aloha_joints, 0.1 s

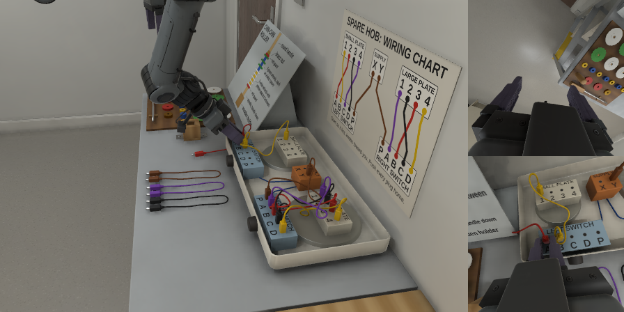R joints -1 67 -96 103 62 -35 73, 200 -422 72, 65 -20 -73, -30 -95 -1, 17. L joints -38 7 -6 140 9 -101 0, 214 239 215, 0 0 -100, 0 -100 0, 94. Torso joints 786. Base. Camera -260 -1206 589, 42 73 -54, 87 -49 1
[-0.661, 0.125, -0.108, 2.439, 0.163, -1.771, 0.002, 1.00, -0.023, 1.168, -1.667, 1.801, 1.076, -0.609, 1.267, 0.18, 0.786, 0.000, 0.000, 0.000]

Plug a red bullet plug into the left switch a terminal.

[-0.661, 0.125, -0.109, 2.438, 0.163, -1.770, 0.003, 1.00, -0.030, 1.210, -1.672, 1.871, 1.070, -0.630, 1.245, 0.18, 0.786, 0.000, 0.000, 0.000]
